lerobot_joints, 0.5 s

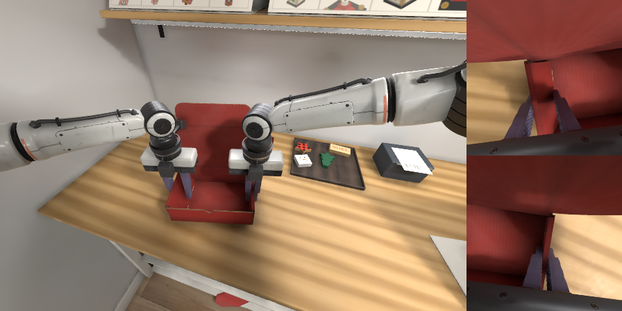R joints 105 14 -120 86 107 -66 69, 483 -55 34, 1 0 -100, -6 -100 0, 9. L joints 87 34 -95 91 87 -83 54, 495 158 32, 1 -1 -100, -6 -100 0, 36. Torso joints 398. Base. Head 0 42. Camera 152 0 494, 74 0 -67, 0 -100 0
{"right_j1.pos": 104.6, "right_j2.pos": 13.6, "right_j3.pos": -119.6, "right_j4.pos": 86.3, "right_j5.pos": 106.6, "right_j6.pos": -65.5, "right_j7.pos": 68.8, "right_grip.pos": 7, "left_j1.pos": 86.9, "left_j2.pos": 34.2, "left_j3.pos": -95.1, "left_j4.pos": 91.2, "left_j5.pos": 87.3, "left_j6.pos": -82.9, "left_j7.pos": 53.8, "left_grip.pos": 28, "t1.pos": 398.2, "forward.pos": 0.0, "left.pos": 0.0, "turn_left.pos": 0.0, "pan.pos": 0.0, "tilt.pos": 42.0}

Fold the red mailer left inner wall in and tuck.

{"right_j1.pos": 103.9, "right_j2.pos": 13.4, "right_j3.pos": -119.8, "right_j4.pos": 85.6, "right_j5.pos": 107.0, "right_j6.pos": -65.6, "right_j7.pos": 68.2, "right_grip.pos": 0, "left_j1.pos": 86.4, "left_j2.pos": 35.1, "left_j3.pos": -95.3, "left_j4.pos": 91.0, "left_j5.pos": 86.6, "left_j6.pos": -82.6, "left_j7.pos": 52.7, "left_grip.pos": 13, "t1.pos": 397.8, "forward.pos": 0.0, "left.pos": 0.0, "turn_left.pos": 0.0, "pan.pos": 0.2, "tilt.pos": 41.9}
